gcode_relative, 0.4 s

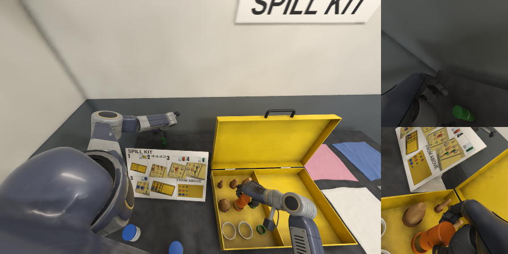R 388 -100 131, 0 0 -100, 38 93 0, 35, tips 15 20 124, 24 71 125, 6 70 125, -10 43 56, -22 42 51. L 529 494 129, 0 0 -100, -9 -100 0, 50, tips 15 -14 124, 23 -79 126, 6 -80 125, -10 -40 66, -22 -39 59. Base. Head 28 45. Camera 105 40 796, 62 33 -71, 47 -88 0

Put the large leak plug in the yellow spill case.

T1 G91 G1 X-0.3 Y-0.7 Z-2.5 A0.0 B0.0 C0.0 S20.5
T2 G91 G1 X0.0 Y0.0 Z0.0 A0.0 B0.0 C0.0 S50.2
